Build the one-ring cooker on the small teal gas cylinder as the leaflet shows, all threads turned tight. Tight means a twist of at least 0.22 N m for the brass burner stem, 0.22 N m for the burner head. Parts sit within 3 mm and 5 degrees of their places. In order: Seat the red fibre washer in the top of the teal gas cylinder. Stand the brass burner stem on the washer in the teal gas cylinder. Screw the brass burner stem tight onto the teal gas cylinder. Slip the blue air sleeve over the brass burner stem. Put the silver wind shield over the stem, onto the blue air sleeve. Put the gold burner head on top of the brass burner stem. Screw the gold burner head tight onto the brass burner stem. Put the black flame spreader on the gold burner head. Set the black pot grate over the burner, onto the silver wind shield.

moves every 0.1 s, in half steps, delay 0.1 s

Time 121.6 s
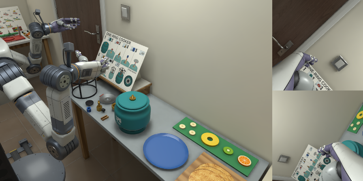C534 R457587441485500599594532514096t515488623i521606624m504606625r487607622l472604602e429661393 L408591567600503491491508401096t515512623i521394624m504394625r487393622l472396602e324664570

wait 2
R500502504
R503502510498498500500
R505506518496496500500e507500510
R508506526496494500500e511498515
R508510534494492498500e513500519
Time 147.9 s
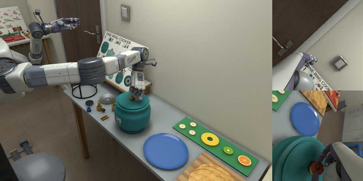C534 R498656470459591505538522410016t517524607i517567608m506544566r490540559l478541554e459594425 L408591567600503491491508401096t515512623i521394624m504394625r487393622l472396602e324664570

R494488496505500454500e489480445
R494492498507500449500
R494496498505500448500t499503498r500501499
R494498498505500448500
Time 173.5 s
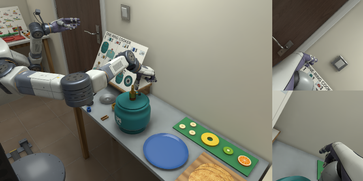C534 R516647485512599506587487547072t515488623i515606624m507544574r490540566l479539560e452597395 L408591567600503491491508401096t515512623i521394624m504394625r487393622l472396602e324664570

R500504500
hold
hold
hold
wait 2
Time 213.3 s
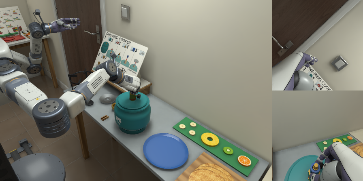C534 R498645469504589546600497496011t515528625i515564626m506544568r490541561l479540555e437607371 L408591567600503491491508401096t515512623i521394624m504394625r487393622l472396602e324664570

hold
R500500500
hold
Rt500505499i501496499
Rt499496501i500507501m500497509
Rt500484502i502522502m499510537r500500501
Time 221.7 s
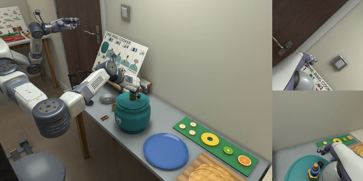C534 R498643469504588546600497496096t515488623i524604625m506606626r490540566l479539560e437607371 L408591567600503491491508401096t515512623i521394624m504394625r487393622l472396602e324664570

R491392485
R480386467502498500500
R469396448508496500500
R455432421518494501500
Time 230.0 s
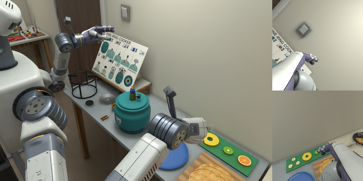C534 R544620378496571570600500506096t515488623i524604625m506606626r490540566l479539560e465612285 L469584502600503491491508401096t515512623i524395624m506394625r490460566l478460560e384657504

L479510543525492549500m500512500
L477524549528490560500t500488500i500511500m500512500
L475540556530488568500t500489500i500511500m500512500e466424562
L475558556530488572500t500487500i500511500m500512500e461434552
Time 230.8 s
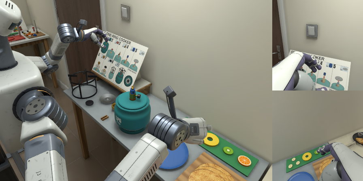C534 R544620378496571570600499506096t515488623i524604625m506606626r490540566l479539560e465612285 L459605521568572516487533407042t515483624i524427626m506425625r490460566l478460560e373638522

L488634535517492553500t500491500i500505500m500505500
L490638529515492547500t500497500m501503500e464518496
L491640525512494539500i500502500
L493640520510494533500t500496499i499503499m500504499r500500499
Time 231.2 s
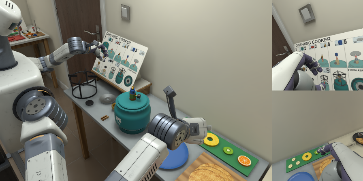C534 R544620378496571570600500506096t515488623i524604625m506606626r490540566l479539560e465612285 L455631528539588528480538410026t515475624i524434626m506433625r490460566l478460560e366640522

L495642516508496530500t500498500i500500499m500501500r500501500
L497640514508496526500i500499500r500501500e483534481
L499642510505496524500e487532481
L498640508505496520500m500499500e493532478
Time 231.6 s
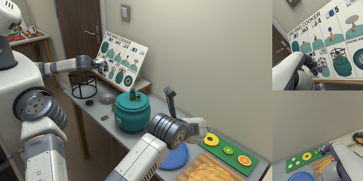C534 R544620378496571570600500506096t515488623i524604625m506606626r490540566l479539560e465612285 L454658532521592533475538411024t515473624i524434625m507434625r490460566l478460560e361646518

L500632504503498516500r500499500e494534474
L500618502503498512500e495532476
L500598502e497528478
L500578500e495524482
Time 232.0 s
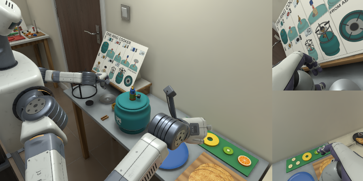C534 R544620378496571570600499506096t515488623i524604625m506606626r490540566l479539560e465611285 L453682533511593536473537411024t515473624i524433625m507434625r490460566l478460560e360652514

L498548500e495514490
L500520500
hold
hold
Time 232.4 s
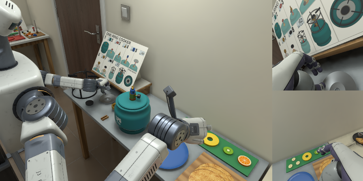C534 R544620378496571570600500506096t515488623i524604625m506606626r490540566l479539560e465612285 L453690533511593536473537411024t515473624i524433625m506434625r490460566l478460560e359655512

hold
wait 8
L508516498
L516530495
L520542493
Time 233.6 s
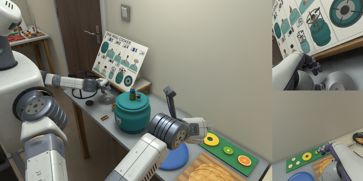C534 R544620378496571570600499506096t515488623i524604625m506606626r490540566l479539560e465612285 L454691533511593536473537411024t515473624i524433625m506434625r490460566l478460560e360655512

L518540493
L512536495
L508526494
L499514480
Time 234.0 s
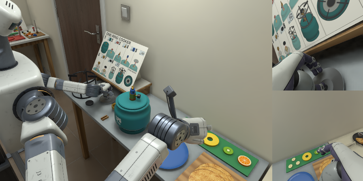C534 R544620378496571570600500506096t515488623i524604625m506606626r490540566l479539560e465612285 L457698532511593536473537411024t515473624i524433625m506434625r490460566l478460560e363658509

L494506460
L488502439e499512488
L483502425
L475502421t500502500
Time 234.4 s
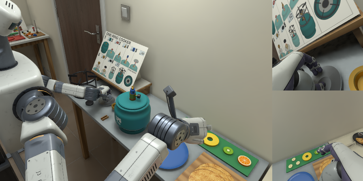C534 R544620378496571570600500506096t515488623i524604625m506606626r490540566l479539560e465612285 L456700524511593536473537411023t515471624i524433625m506434625r490460566l478460560e363660507

L469502420
L461500424t500503501
L456502427t500503501e483516483
L450502433t499504501e477512487
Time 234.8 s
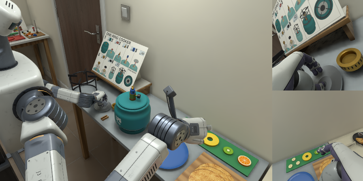C534 R544620378496571570600500506096t515488623i524604625m506606626r490540566l479539560e465612285 L450699509511593536473537411023t515471624i524433625m506434625r490460566l478460560e361664503

L446502443
L451502455
L458502468
L475502483t499504500
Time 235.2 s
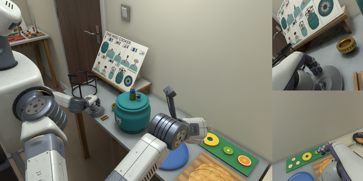C534 R544620378496571570600500506096t515488623i524604625m506606626r490540566l479539560e465612285 L441699498511593536473537411023t515472624i524433625m506434625r490460566l478460560e356666500

L488502495
hold
hold
hold
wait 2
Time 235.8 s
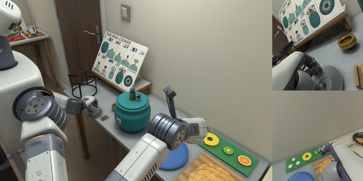C534 R544620378496571570600500506096t515488623i524604625m506606626r490540566l479539560e465612285 L438699497511593536473537411024t515473624i524433625m506434625r490460566l478460560e354667500

hold
Lt499503501
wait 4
Lt500503501
hold
hold
hold
L498484498t499500500i500501500m500501500
L494466492504502498500t500500499
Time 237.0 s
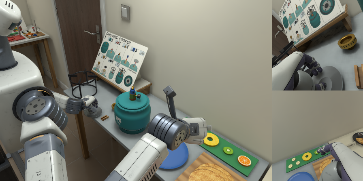C534 R544620378496571570600499506096t515488623i524604625m506606626r490540566l479539560e465612285 L438699497511593536473537411024t515473625i524433625m506434625r490460566l478460560e354667500

L481456479516510493500t500499500i500501500e480502495
L468466466531520488500t500499500e451510481
L455488453545530481500e414516463
L451506449553536475500e400506464
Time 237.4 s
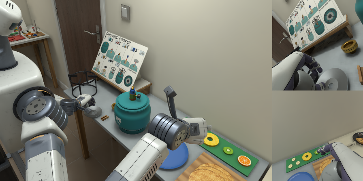C534 R544620378496571570600500506096t515488623i524604625m506606626r490540566l479539560e465612285 L435692493518587545468549419023t515472625i524434625m506435625r490460566l478460560e351667499

L449522447556542471500
L451530451554542467500
L457534458548540465500
L466536466542536465500
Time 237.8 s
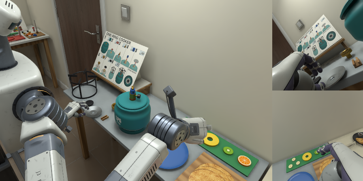C534 R544620378496571570600499506096t515488623i524604625m506606626r490540566l479539560e465612285 L427695484547561564464579450023t515472625i524434625m506435625r490460566l478460560e334667494

L479530477532530472500
L489526489523522479500
L498516496511512487500
hold
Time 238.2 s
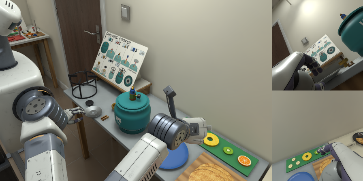C534 R544620378496571570600500506096t515488623i524604625m506606626r490540566l479539560e465612285 L424700480567539564472592474023t515472625i524434625m506435625r490460566l478460560e331665494

hold
L500498500500500500500
hold
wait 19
L513506511
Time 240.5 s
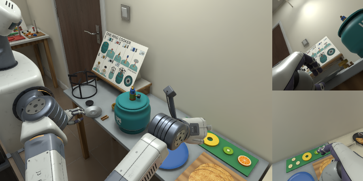C534 R544620378496571570600500506096t515488623i524604625m506606626r490540566l479539560e465612285 L424700480568537563473593475023t515472625i524434625m506435625r490460566l478460560e331666494

L523510523e519500509
L528512528e523502511
L523510523
L515508511
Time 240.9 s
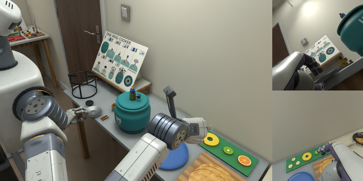C534 R544620378496571570600500506096t515488623i524604625m506606626r490540566l479539560e465612285 L428702484568537563473593475023t515472625i524434625m506435625r490460566l478460560e334666495

hold
hold
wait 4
Lt500498500i500502500m500501500
Lt500494500i500505500m500505500
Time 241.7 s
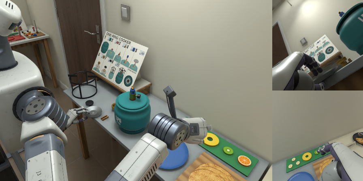C534 R544620378496571570600500506096t515488623i524604625m506606626r490540566l479539560e465612285 L429702485568537563473593475022t515472625i524434625m506435625r490460566l478460560e335666495

Li500505500
Lt500494500i500506500m500505500
Lt500495500i500506500m500505500
Lt500495500i500506500m500505500
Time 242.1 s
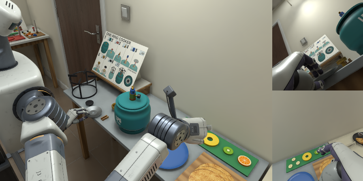C534 R544620378496571570600500506096t515488623i524604625m506606626r490540566l479539560e465612285 L429702485568537563473593475010t515465625i524441626m506440625r490460566l478460560e335666495

Lt500494500i500506500m500505500
Lt500494500i500506500m500505500
Lt500498499i500502499m500503500
Lt501494498i499504498m500502499r500500499l501500499
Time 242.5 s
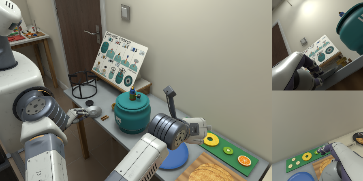C534 R544620378496571570600500506096t515488623i524604625m506606626r490540566l479539560e465612285 L429702485568537563473593475001t515461626i525446627m507445626r490460566l478460560e335666495

Lt501491496i498505497m499503497r500500497l501500497
Lt501489496i499502498m499502498
Lt501490497i499501499r500500497l500500497
Li500501498r500500497
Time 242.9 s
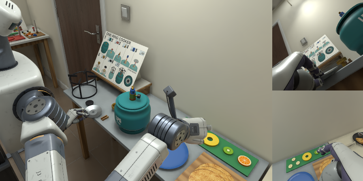C534 R544620378496571570600500506096t515488623i524604625m506606626r490540566l479539560e465612285 L429702485568537563473593475000t514462625i523448626m506446625r490460563l479460557e335666495

Ll500500498
Li499504497r500500497l500499498
hold
hold
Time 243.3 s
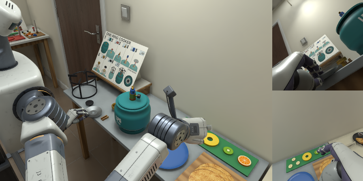C534 R544620378496571570600500506096t515488623i524604625m506606626r490540566l479539560e465612285 L429702485568537563473593475000t515460625i524446625m506446625r490460560l479460554e335666495

Lr499499499l500499498
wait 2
Lr500499499
hold
L500494502
L500476500
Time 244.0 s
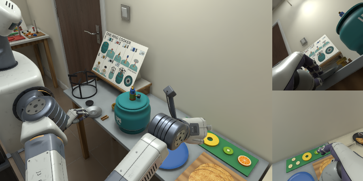C534 R544620378496571570600500506096t515488623i524604625m506606626r490540566l479539560e465612285 L429702485568537563473593475000t515460625i524446625m506446625r490458558l478459552e335666495

L502452500
L504424498
L508400498
L516380493e494472528
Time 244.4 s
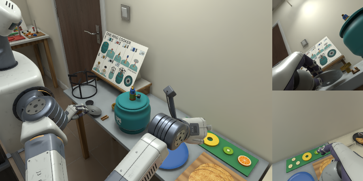C534 R544620378496571570600500506096t515488623i524604625m506606626r490540566l479539560e465612285 L429692485568538563472593474000t514460624i524446625m506445626r490458558l478459552e333664497

L523370491e506478526
L535364486504500498500e521490521
L543366483506500496500e537504510
L555370477508500492500e558518503
